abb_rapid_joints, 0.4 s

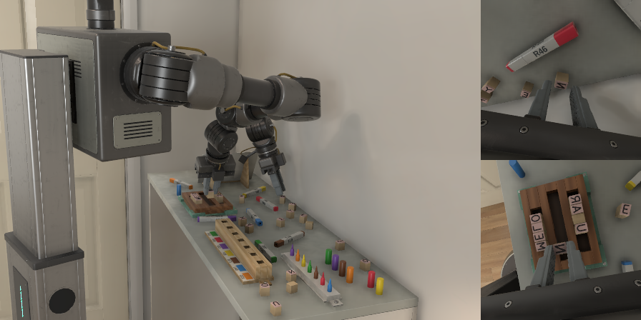R joints 80 6 -107 108 -50 -26 -69, 418 69 69, 14 42 -90, 95 -32 0, 19. L joints 80 4 -106 59 -50 -1 92, 650 8 44, 21 -29 -93, 81 58 0, 29. Torso joints 826. Base. Camera -524 -1244 597, 60 75 -26, 78 -62 3
T_ROB_R: MoveAbsJ [80.3,5.9,-107.2,107.8,-50.5,-26.1,-68.8], vmax, fine, tool0;
T_ROB_R: g_MoveTo 18.8;
T_ROB_L: MoveAbsJ [80.1,4.1,-105.9,59.0,-49.6,-1.1,91.8], vmax, fine, tool0;
T_ROB_L: g_MoveTo 28.8;
Set_torso [826.0];
Set_base [0.0,0.0,0.0];

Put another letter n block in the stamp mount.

T_ROB_R: MoveAbsJ [78.9,5.9,-107.9,106.2,-49.1,-26.6,-70.9], vmax, fine, tool0;
T_ROB_R: g_MoveTo 7.9;
T_ROB_L: MoveAbsJ [78.7,3.2,-106.5,56.1,-48.6,0.2,89.9], vmax, fine, tool0;
Set_base [0.1,0.0,0.0];
